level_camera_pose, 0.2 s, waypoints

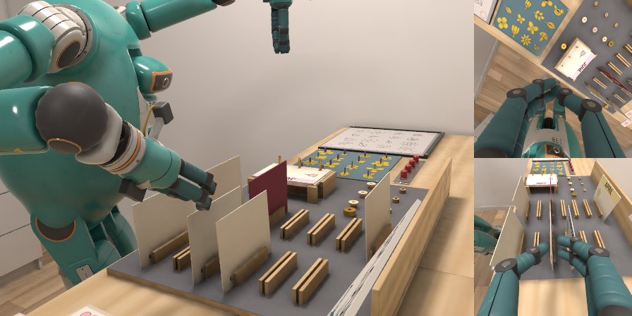R -74 223 631, 43 62 66, 85 -4 -52, 13, tips 0 -15 145, 12 15 146, -12 15 146. L 106 38 1136, 0 100 0, 3 0 -100, 0, tips 0 5 145, 12 -3 146, -12 -3 146. Base. Camera 375, -1 26 97, 100 5 0
R481556408543562566585496448013t500500500i500500500m500500500 L526510534500600500503500400000t500500500i500500500m500500500 B500500500

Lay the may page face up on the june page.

R481557408t500501500m500499500 Lt500499499i500501500m500501500
